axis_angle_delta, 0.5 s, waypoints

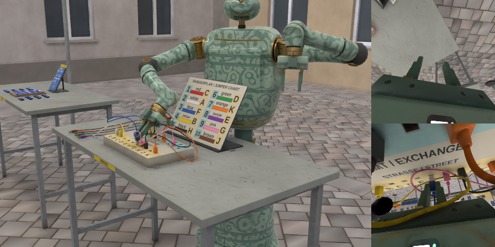R 618 -181 929, 69 -23 -68, 32 95 0, 14. L 373 378 1145, 16 5 -99, -35 94 -1, 50. Base. Camera 1866 925 1395, -80 -55 -24, -57 82 -1

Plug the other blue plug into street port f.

right position: -0.1 0.0 -1.4; rotation: 0.20 0.96 -0.18 0.1; gripper: 0.0
left position: 0.0 0.0 0.0
base: 0.0 0.0 0.0
